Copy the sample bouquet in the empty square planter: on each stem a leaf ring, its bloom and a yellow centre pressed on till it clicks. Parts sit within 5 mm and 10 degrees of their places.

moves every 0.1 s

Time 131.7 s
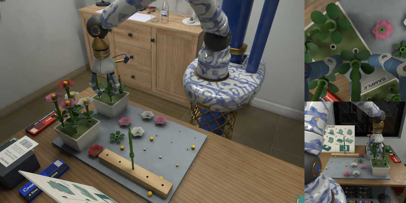C537 R454624438501600500489500401044t500470647i526515647m475515647e526524439

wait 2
Rt500501500i498500500m502499500
R500500500t500501500i499500500m501500500
Rt500499500i501500500m499500500
Rt500498500i502501500m499501500
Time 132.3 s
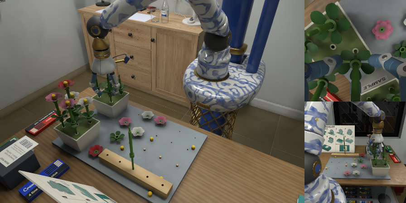C537 R454624438500600500489500401045t500470647i526515647m474516647e526524439

Rt500497500i502501500m498501500
R500498500t500497500i503502500m497501500
R500488500t500496500i503502500m496502500
R500475500
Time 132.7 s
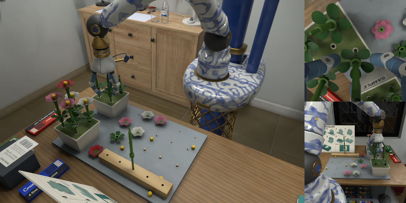C537 R454622437500600500489500401052t500466647i530517647m471517647e526523440

R500462500
R500454500
R501455499
R502462496500499500500
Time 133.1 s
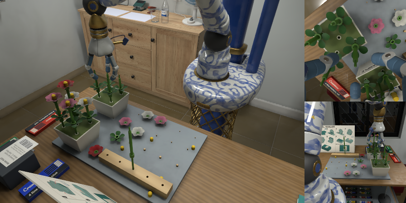C537 R454604437500600500489500401055t500464647i531518647m469518647e532518444

R504473487
R508482478500499500500e508499494
R512492468501498499500
R515498461500497499500
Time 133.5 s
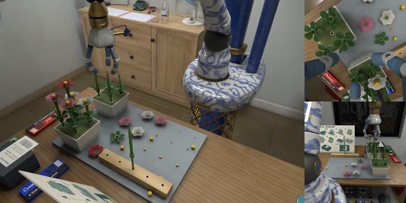C537 R457595428500600500491500400055t500464647i531518647m469518647e536517442

R517501456500497500500
R518502453500497500500
R519502452500496500500
R519502453499496500500
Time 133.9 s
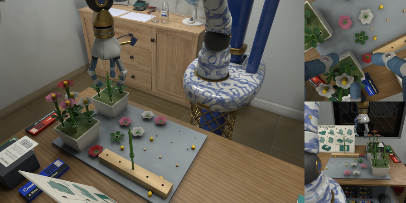C537 R465596407500600501496501400055t500464647i531518647m469518647e539518437

R519502452499497500500
R519501451499497500500e506511480
R519501452499497500500
R519501452500497500500
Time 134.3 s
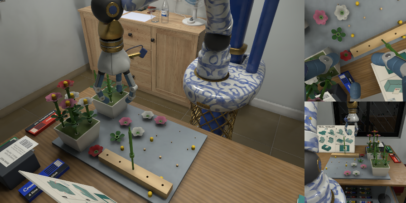C537 R473596386500600500501500400055t500464647i531518647m469518647e542523428

R518502453500496500500
R517502454499496500500
R514501464
R511501475499499499500
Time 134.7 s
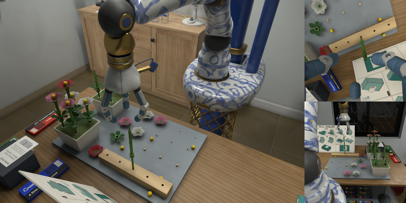C537 R481597367500600501506501400055t500464647i531518647m469518647e542531420

R505500487
R501500497499499500500
hold
hold
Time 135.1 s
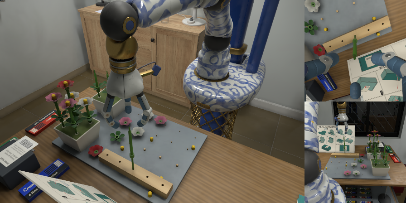C537 R482597364500600500507500400055t500464647i531518647m469518647e541532419

R500508500t500503500i497498500m503498500
R500516501t500509500i492495500m508495500
R500520501t500512500i489494500m511493500
R500522501t500512500i489494500m511494500
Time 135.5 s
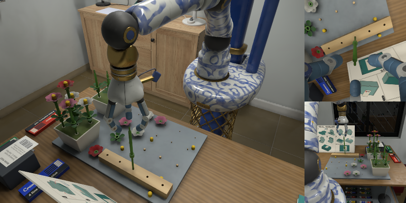C537 R482603364500600500507500400040t500472647i525514647m475514647e542532418

R500520501t500504499i495497498m505497498
R500516501t500502500i498499500m502499500e503504495
R500509501t500502499i497498499m503498499
Rt500504499i496498499m504497499
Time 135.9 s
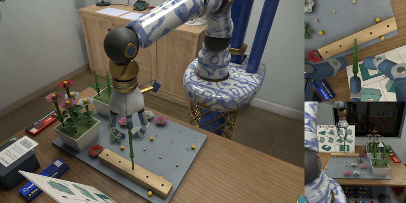C537 R482610364500600500507500400028t500478646i519511646m481511647e542534417

Rt500501500i499499500m501499500
R500499500t500502500i498499499m503499499
Rt500501501i499500501m501500501
Rt500504501i497498501m503498501
Rt500504501m503498501
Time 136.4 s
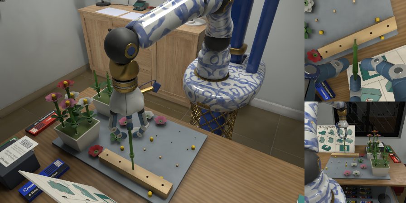C537 R482610364500600500507500400020t500482647i516509647m484509647e542534417

Rt500505500i496497500m504497500
Rt500506500i495497500m505497500
Rt500506500i495497500m505497500
Rt500506500i495497500m505497500
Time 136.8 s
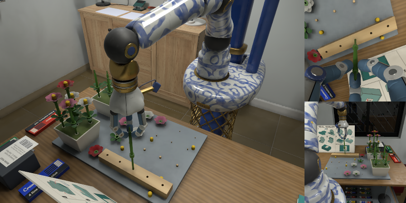C537 R482610364500600500507500400008t500488647i511506647m489506647e542534417

Rt500506500i495497500m505497500
Rt500505497i493496496m507496496
Rt500514491i482490487m519489487
Rt500522484i472484476m528484476
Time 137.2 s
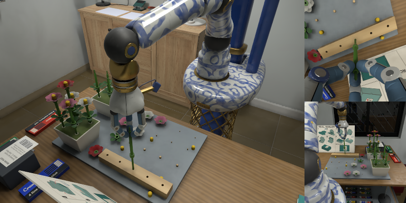C537 R482610364500600500507500400004t500491647i509505647m491505648e542534417

Rt500523484i471484475m529484475
Ri472484476
hold
hold
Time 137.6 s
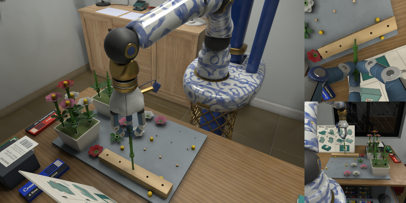C537 R482610364500600500507500400002t500492646i508505646m492504646e542534417

R500487500t500521486
R500473500
R500460500
R500452501
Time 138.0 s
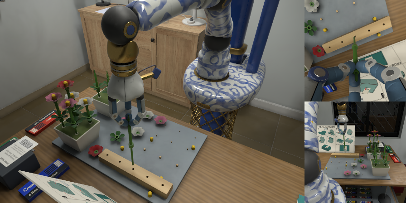C537 R482597364500600500507500400002t500492646i508505646m492504646e542532419

R500449505
R499451512
R500456523m529486476
R500465535
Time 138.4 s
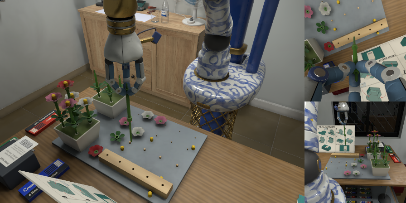C537 R482577371500600499507499400002t500492646i508505646m492504646e541527424

R500476545
R500485550e517474529
R499490551
R497491551
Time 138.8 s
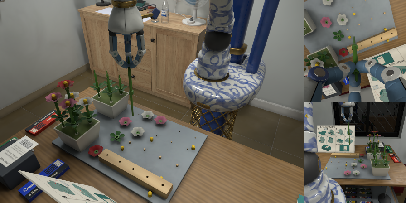C537 R482570393500600499507499400002t500492646i508505646m492504646e548515438

R493492552
R490492551
R485491550
R481491549
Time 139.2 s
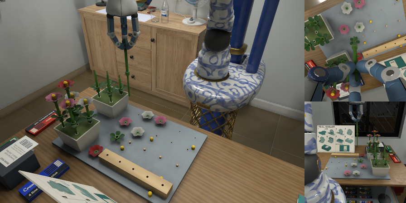C537 R477566416500600499507499400002t500492646i508505646m492504646e550509450

R478492546i472483476m530486475
R475492544
R472493542
R471494540
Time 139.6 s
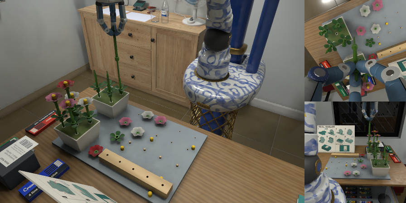C537 R465563435501600499507499400002t500492646i509505646m492504646e545509454

R473499537
R475506534e482507497
R480518527
R486530519
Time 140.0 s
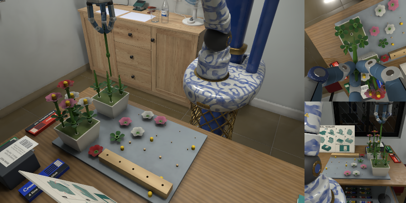C537 R456568449501600499507499400002t500492646i509505646m492504646e537512454

R492539511
R498543503
R500537499
R501526499
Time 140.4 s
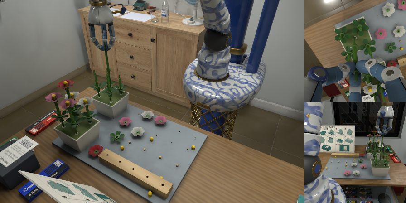C537 R454584450501600499507499400002t500492646i509505646m492504646e535513452

R501514500
hold
hold
R500499500501500500500
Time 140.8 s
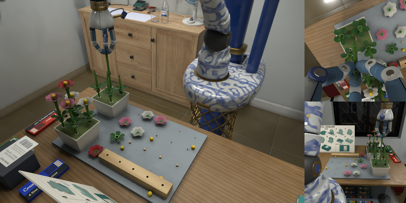C537 R454588450500600500507500400002t500492646i509505646m492504646e535513452

hold
hold
R499501499
R498502497
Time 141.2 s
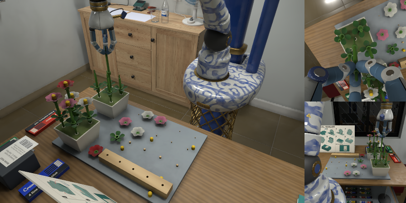C537 R454588450500600500507500400002t500492646i509505646m492504646e534513452

R497503496
R497503497
R498503497
R498504497
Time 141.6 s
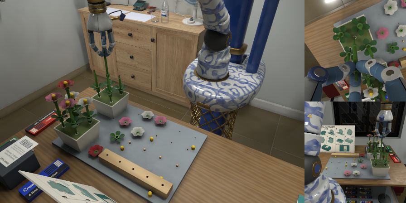C537 R453589448500600500507500400002t500492646i509505646m492504646e533514451

R499504498t500520487i471484475m530486475
R499504500
R500505500
R500505500499500500500
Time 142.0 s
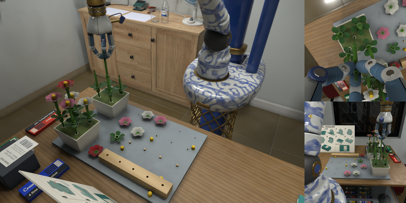C537 R453592448501600500507500400002t500492646i509505646m492505646e532515450

R500504501
R500504502499500500500
R500504503499500500500
R500504503498500500500
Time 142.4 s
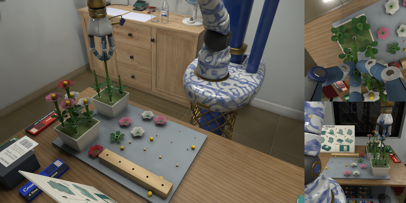C537 R453594449501600498507498400002t500492646i509505646m492505646e532515451

R500504503
R500505503499500500500
R500505501
R500504501
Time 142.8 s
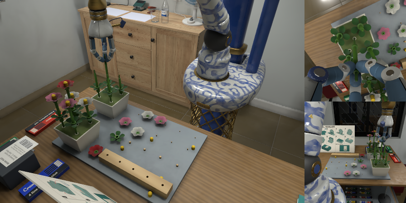C537 R453596450501600497507497400002t500492646i509505646m492505646e532515451

R500505500
R500505500
R500505500
R500505500
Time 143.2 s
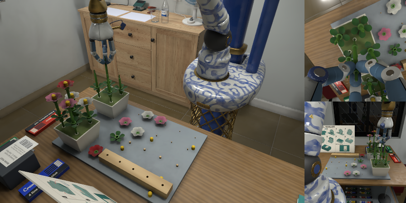C537 R453598450501600497507497400002t500492646i509505646m492505646e531515451

R500505500e500502496
R500505500
R500505500
R500504501
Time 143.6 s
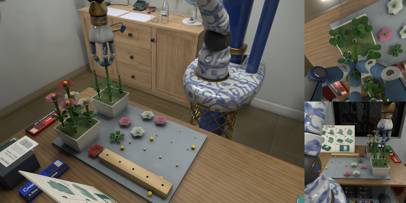C537 R452600450501600497507497400002t500492646i509505646m492505646e531516450

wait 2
R500500500
hold
Rt500515491i477488482m524489482
Rt500505497i491495495m509496495
Rt500499500i500500501m499500500
R500499500t500499500i501500500m499501500
Rt500499500i501501500m499501500
Rt500498499i502501499m499501499
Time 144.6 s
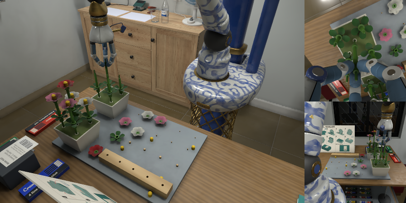C537 R453600450501600497507497400007t500489646i511506647m490506647e531516450

Rt500495499i504503499m495503499
Rt500489500i510506499m490506499
Rt500484501i513508500m487508500
Rt500482501i515509501m485509501
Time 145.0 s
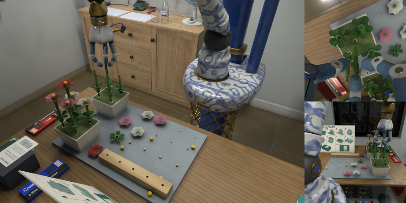C537 R452600450501600497507497400027t500479646i519511646m482511646e531516450

R500498500t500482501i516509501m484509501
R500488500t500485500i514508500m486508500
R501477500i509505500
R502472499
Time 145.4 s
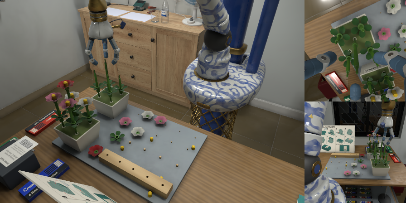C537 R453595450500600497507497400065t500459647i535520647m465520647e532515451

R503473497m498501500
R508485491500499500500
R514499484500498500500
R520513478500497500500
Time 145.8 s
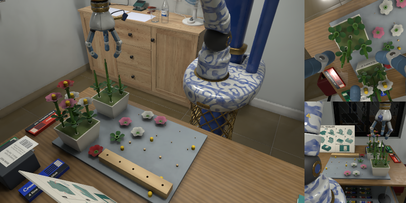C537 R456589446500600497508497400068t500458647i536521647m464521646e536512452

R523523476501496500500
R524529472501496500500e513498491
R522531469500496500500e509501487
R516532467500496500500
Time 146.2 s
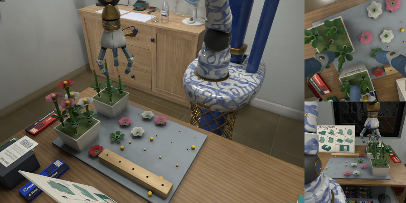C537 R466601434500600498514498401068t500458647i536521647m464521646e542511449

R509533465501496500500
R502533463501495500500
R496532462500496500500
R491531465500496500500
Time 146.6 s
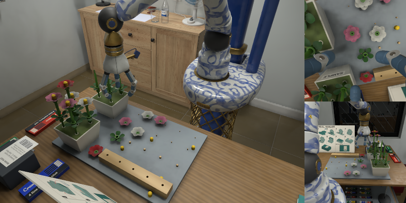C537 R468615418500600500521500402068t500458647i536521647m464521647e538518438

R489531468500496500500
R490533471
R491536476499498501500
R493539484499498501500e487524482
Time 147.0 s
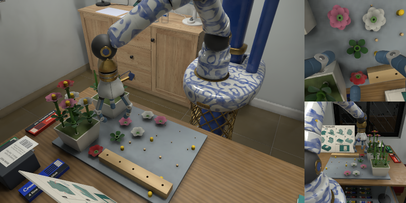C537 R464631405501600501525500403068t500458647i536521647m464521647e531529428

R496540492
R499535497
R500525500
R500513501
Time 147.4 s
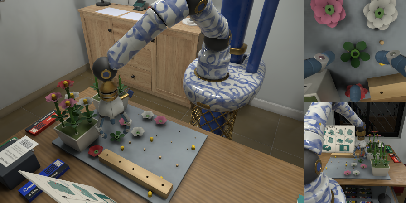C537 R462646403500600500526500403068t500458647i536521647m464521647e526537423

hold
hold
hold
R499504500500499500500t500503500i497498500m502499500
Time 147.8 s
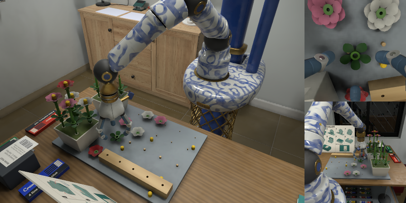C537 R463647403500600500526500403068t500458647i536521647m464521647e526537423

R500509500t500505500i495497500m504497500
R500513500500498500500t500505500
R500515500t500505500i495497500m504497500
R500513500500499500500t500505500i495497500m504498500
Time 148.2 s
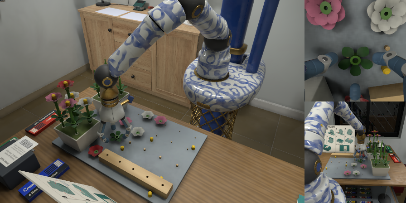C537 R462652403500600500528500404058t500463647i532518647m467519647e524540422

R500509500500499500500t500505500i495497500m504498500
Rt500505500i495497500m504498500
R500501501t500505500i495497500m504498500
Rt500505500i495497500m504498500
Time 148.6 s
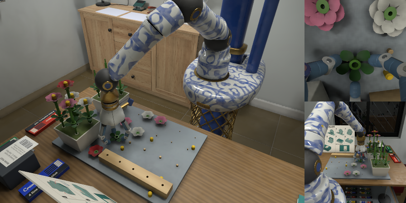C537 R462654403500600500529500404046t500469647i526515647m472516647e523541422

Rt500505500i495497500m504498500
Rt500501500i498498499m501500500
Rt500503499i495497498m504498499
hold
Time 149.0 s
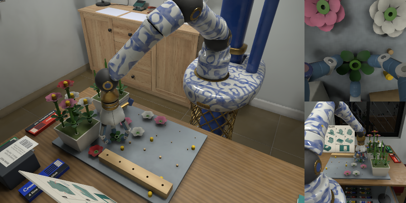C537 R462654403500600500529500404044t500471647i525515647m473516647e523541422

hold
R500488500m503498499
R500474500t500502499i497497499
R500461501m502499499e513482507
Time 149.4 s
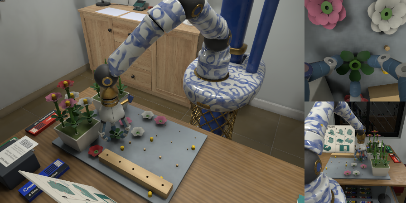C537 R462649403500600500529500404043t500471647i525515647m473515647e525538423

R499453502e515479509
R498449506500498500500i497498499e513477513
R497450512500497500500
R495453518501496499500i498498499
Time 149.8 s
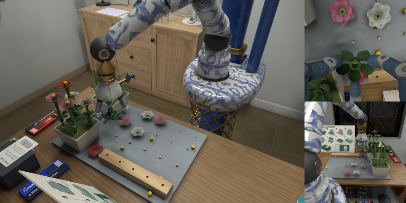C537 R462627406500600499531500405044t500470647i525515647m473515646e531528429

R493455524501495499500
R491458529500495500500m501499500
R490461532500494500500
R490462534501493499500
